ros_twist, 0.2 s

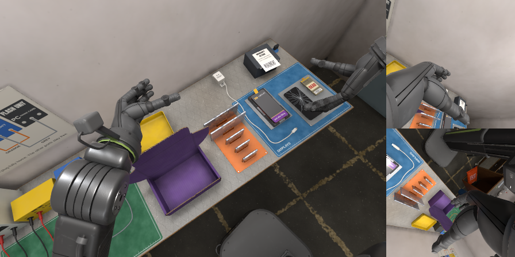R 389 -312 404, 82 29 -49, -56 53 -64, 81, tips 13 -10 103, 18 89 104, 3 90 105, -10 90 102, -24 88 86. L 566 -28 507, 3 -98 -17, -92 -10 39, 81, tips 13 10 103, 18 -89 104, 3 -89 105, -11 -90 102, -24 -88 86. Base. Camera 341 44 808, 37 -20 -91, -67 -73 -11

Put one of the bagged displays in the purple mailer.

right_twist: {linear: {x: 0.243, y: -0.004, z: 0.086}, angular: {x: 2.50, y: 0.38, z: -1.52}}
right_gripper: {position: 0.081}
right_thumb: {thumb_x: 0.000, thumb_y: 0.000, thumb_z: 0.000}
right_index: {index_x: 0.000, index_y: 0.000, index_z: 0.000}
right_middle: {middle_x: 0.000, middle_y: 0.000, middle_z: 0.000}
right_ring: {ring_x: 0.000, ring_y: 0.000, ring_z: 0.000}
right_little: {little_x: 0.000, little_y: 0.000, little_z: 0.000}
left_twist: {linear: {x: 0.000, y: 0.000, z: 0.000}, angular: {x: 0.00, y: 0.00, z: 0.00}}
left_gripper: {position: 0.081}
left_thumb: {thumb_x: 0.000, thumb_y: 0.000, thumb_z: 0.000}
left_index: {index_x: 0.000, index_y: 0.000, index_z: 0.000}
left_middle: {middle_x: 0.000, middle_y: 0.000, middle_z: 0.000}
left_ring: {ring_x: 0.000, ring_y: 0.000, ring_z: 0.000}
left_little: {little_x: 0.000, little_y: 0.000, little_z: 0.000}
cmd_vel: {linear: {x: 0.000, y: 0.000}, angular: {z: 0.00}}
